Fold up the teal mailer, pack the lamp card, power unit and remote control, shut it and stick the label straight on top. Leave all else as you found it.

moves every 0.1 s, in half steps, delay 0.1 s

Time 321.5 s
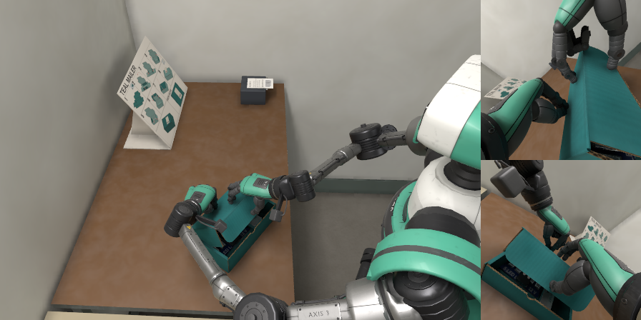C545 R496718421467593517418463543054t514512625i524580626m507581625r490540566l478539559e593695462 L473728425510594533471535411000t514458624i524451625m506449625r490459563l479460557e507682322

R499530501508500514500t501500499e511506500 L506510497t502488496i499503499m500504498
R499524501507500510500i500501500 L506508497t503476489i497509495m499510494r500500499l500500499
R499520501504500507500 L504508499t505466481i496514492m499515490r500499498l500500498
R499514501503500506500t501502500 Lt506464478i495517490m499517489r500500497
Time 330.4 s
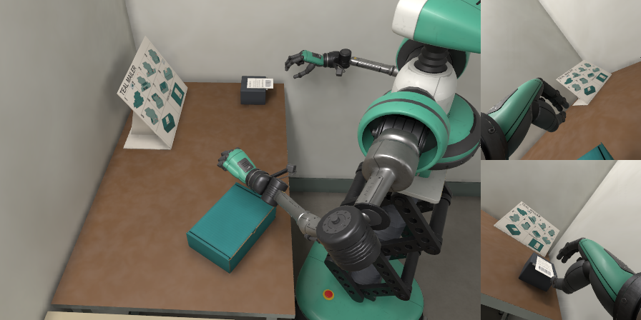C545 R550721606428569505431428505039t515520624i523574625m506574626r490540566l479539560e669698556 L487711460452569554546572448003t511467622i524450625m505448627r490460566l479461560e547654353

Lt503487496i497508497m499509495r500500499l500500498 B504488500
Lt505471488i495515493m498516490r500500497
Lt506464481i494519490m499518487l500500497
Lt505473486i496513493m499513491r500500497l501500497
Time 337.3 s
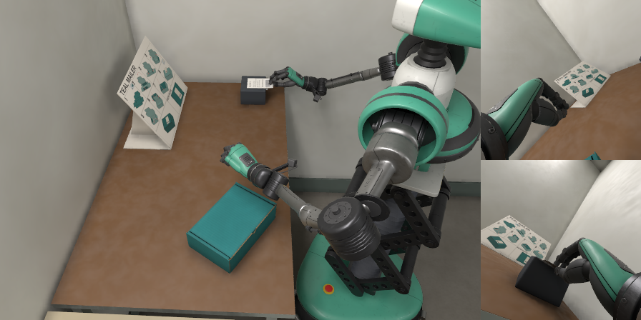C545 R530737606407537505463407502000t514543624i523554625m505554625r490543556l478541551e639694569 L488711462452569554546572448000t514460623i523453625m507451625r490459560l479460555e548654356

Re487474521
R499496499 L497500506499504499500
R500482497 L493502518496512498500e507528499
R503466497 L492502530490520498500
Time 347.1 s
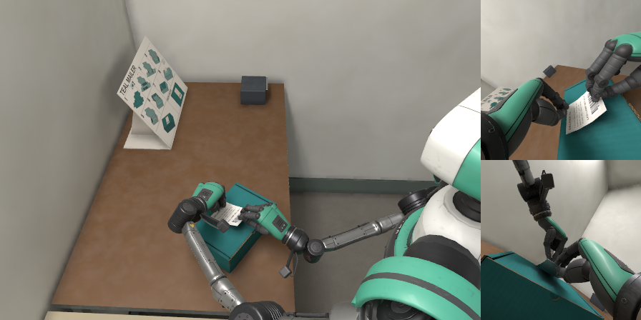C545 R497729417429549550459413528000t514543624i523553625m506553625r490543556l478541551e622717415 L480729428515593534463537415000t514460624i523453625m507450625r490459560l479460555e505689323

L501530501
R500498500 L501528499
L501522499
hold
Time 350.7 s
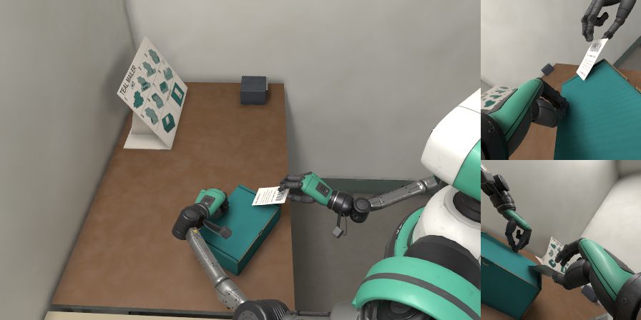C545 R532722441428559537447419526020t515530625i524564625m506565625r490540566l479539560e661691442 L480735428515593535462538415000t515455620i525449626m505452624r490458560l478459554e506690324

R556496579493482487500 Lm499497502
R554494579495480489500 Li500501500
R553496582493480487500
R543496565495486489500
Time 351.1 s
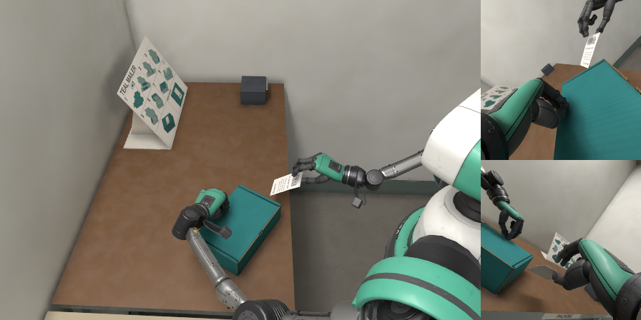C545 R544721456429566525437425521021t515529625i524564625m506565625r490540566l479539560e668666453 L480735428515593534462538415000t515458620i525450626m504452624r490458560l478459554e506690324

R522498534 Lt498502501i499501500
hold
Lt500487495i497508496m500504497l500500501
Lt503473487i495515492m499512492l501500500
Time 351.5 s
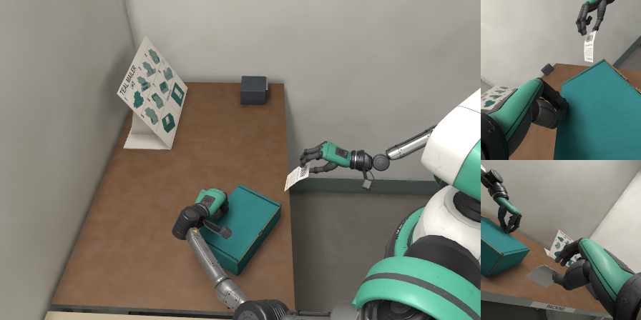C545 R548721462431570520433428520021t515529625i524564625m506565625r490540566l479539560e668659454 L480735428515593534462538415000t514458620i524450626m504452625r490458560l478459554e506690324

Rt500500499 Lt505466481i494518490m499516489r500500498l500500498
Lt505469482
R499500501 Li495519490m496516490r500499497
Lt505469481r500499498l500499498
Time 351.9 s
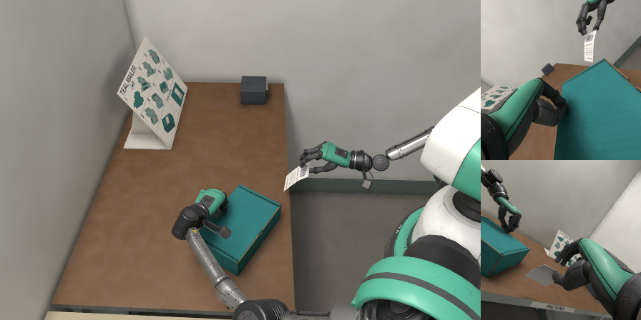C545 R548721463431570520433428520020t515529624i524564625m506565625r490540566l479539560e668659454 L480735428515593534462538415000t515453620i523451625m507452624r490458559l478459553e506690324

R499500501 Lm497517489r500499498
Lt505470482i494518490
Rt501500501 Lt503476487i495514493m498513492r499499498l500499498
Lt502484492i497510496m499510495r499499498
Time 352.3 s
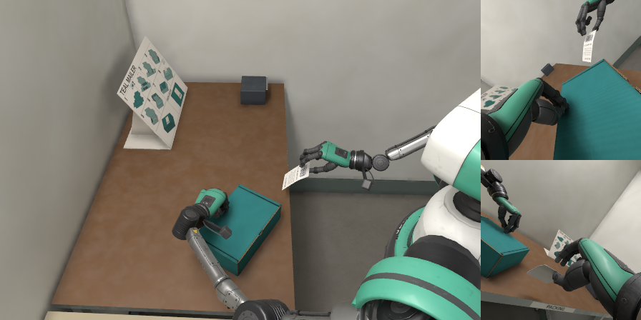C545 R548721463431570520433428520021t515529624i524564625m506565625r490540566l479539560e668659454 L480735428515593534462538415000t515452620i524452625m506452624r490457556l478458551e506690324

Lt500492496i499506498m498506498r500499498l500499498
Lt499500499i499502500m498502500r500499498l500499498
Lt498507501i499498501m500499501l500499499
Lm501498501r500501502l501501502
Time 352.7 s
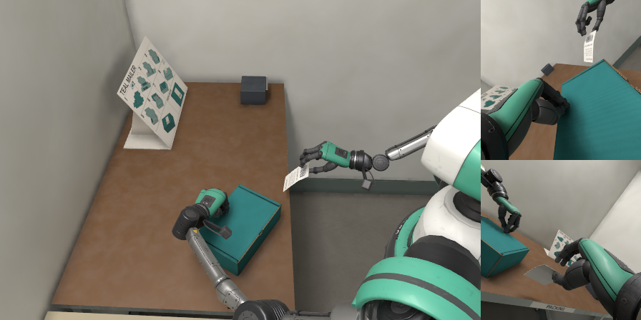C545 R548721463431569520433428520021t516529625i524564625m506565625r490540566l479539560e668659454 L480735428515593534462538415000t515453620i525451625m504452625r490456554l477457549e506690324

Rt499500500 Lr500502504l501502504
Lr500502505l501502505
hold
Li500501500r500500502l501501502
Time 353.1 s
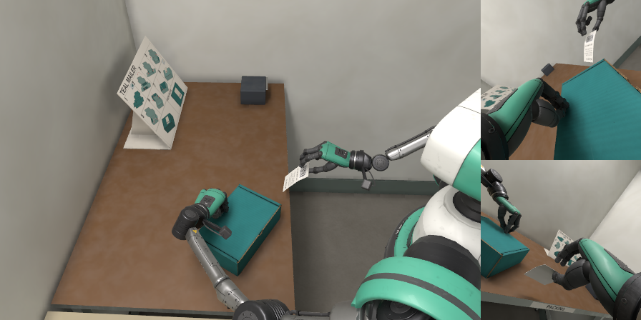C545 R548721463431570520433428520021t515529625i524564625m506565625r490540566l479539560e668659454 L480735428515593535462538415000t515456621i525450626m505451625r490458558l478459553e506690324

Lr500500501
Rt500502500i500499500m500499500
Rt500506500i500495500m500495500 Ll500500501
Lr500500501
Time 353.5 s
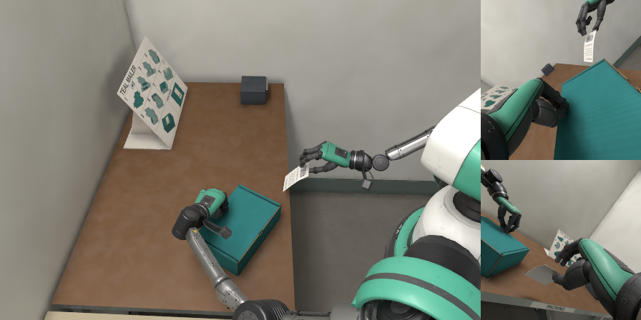C545 R548721463431570520433428520019t515530625i524564625m506564625r490540566l479539560e668659454 L480735428515593535462538415000t515456621i525450626m505451624r490458560l479460554e506690324

Rt500506500i500495500m500495500
Rt500505500i500495500m500494500 Li499501500
Rt500505500i500495500m500495500
Rt500505500i500495500m500494500
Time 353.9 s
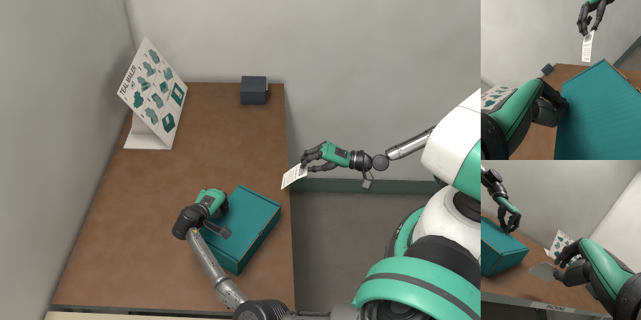C545 R548721463431570520433428520005t515537625i524557626m506557626r490540566l479539560e668659454 L480735428515593535462538415000t515456621i525450626m505451624r490458561l478460555e506690324

Rt500505500i500494500m500494500
Rt500503499i499499499m500499499 Lt500501501i499502500m500499501
Rt501507497i499497498m499498498r500500499l500500499 Lt502485494i497509496m499507496
Rt501513495i498496498m499496497r500500497l500500497 Lt504471485i495516491m499514491r500500499l501500499
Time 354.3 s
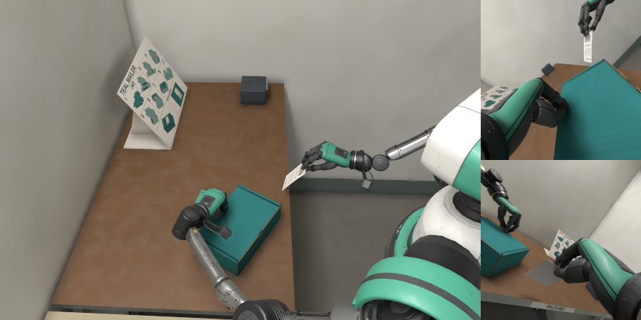C545 R548721463431570520433428520000t515540625i524553625m507554626r490540566l479539560e668659454 L480735428515593535462538415000t515456621i524451625m505451624r490458561l478460555e506690324

Rt502514495i499494498m499493497l501500497 Lt505468481i494519490m499516489r500500497l500499498
Rr500500497 Lm500516490
Ri498493497m500493497r500500497l501501497 Lt505471482i495519490m498516490r500499497l500499498
R483484491504506507500 L500482497l500499498
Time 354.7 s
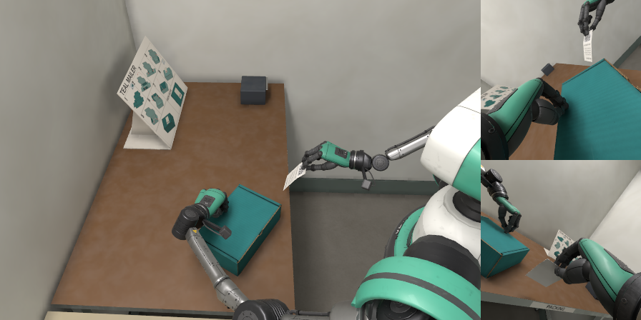C545 R548721463431570520433428520000t515542624i524553625m506553625r490540563l479539557e668659454 L480735428515593535462538415000t516451620i524451625m507453623r490458558l478459553e506690324

R464464479510516519500t501512495r500500497 L500454494t505471482r500499498
R448456466512522524500i499494498r500500497l500500498 L491438476t505471482m498516489
R442464456511522523500l500500498 L483446447500498500500t503476485i495517492m498514492r499499498l500499498
R438478444508516517500r500501497l500500498 L473458423t502483490i497512494m498510494r499499498
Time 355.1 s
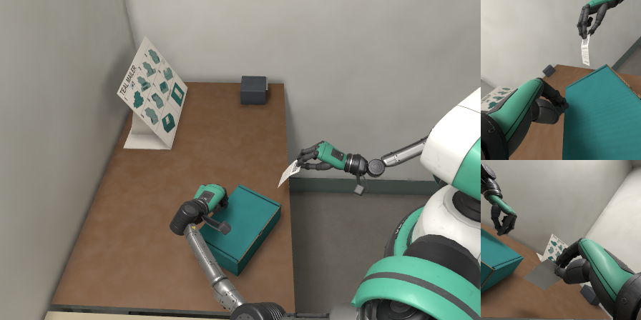C545 R540714459426559532445419522000t515542624i523553625m506553625r490540559l479540554e666676450 L479727425515593534463537415000t516450620i524451625m506453623r490457556l478458551e503689317

R435492432507512513500 L469464413501496499500t500491494i498508497m498506497r500499498l500499498
R432500426505508511500l500501499 L477474433t498499498i499504499m497502500r500499498l500499498
R431504422504508510500e430592448 L489488469t496507501i498498501m497498502r500499498
R431506422503506509500r499501499l500501499 L499498496t498508502i500498501m501497502r500500501l501501501
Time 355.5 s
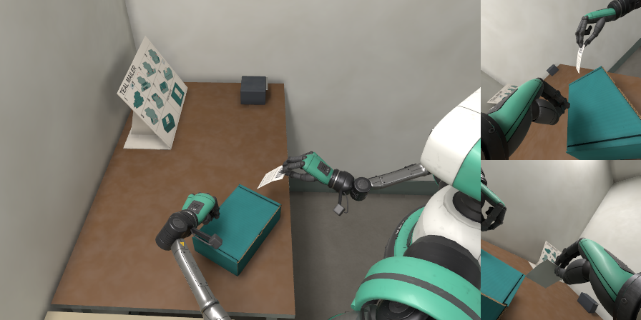C545 R526712445424551541455414523000t515542624i523553625m506553625r490541557l479541552e654698439 L474720410514593535465538414000t515452620i526451625m504453624r490456554l477456549e501688306

R432506424504506507500 Lt498506501r500501504l501502504
R432508424504506507500 Lr500502505l501503505
R431506422504508510500 Lr500502504l501502504
R431506422504508510500 Lr500501503
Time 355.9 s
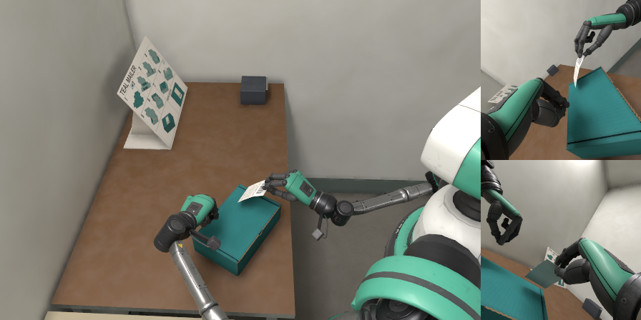C545 R512714430424545546461411522000t515542624i523553625m506553625r490542556l478541551e637712427 L474720411514593535465538414000t515455620i526449626m505452625r490458558l478459552e501688306

R432506424504508507500
R452504444503504506500 Ll500500501
R478500474 Li499501499
hold
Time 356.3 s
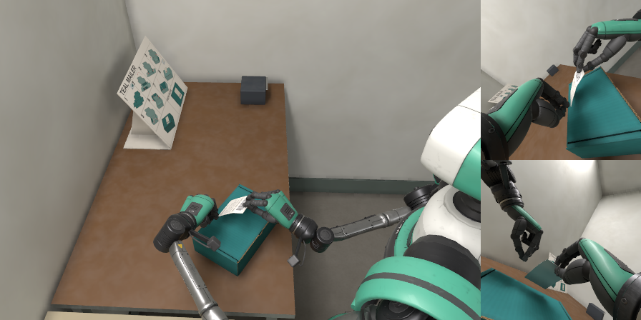C545 R500714417424540551467408522000t515542624i523553625m506553625r490542556l478541551e625716417 L474721410514593535465538414000t515456620i526449626m505452625r490458560l478460554e501688306

hold
hold
Li499501500
R500504500501502499500 L501500501497500500500t498504501m499498500r500500501
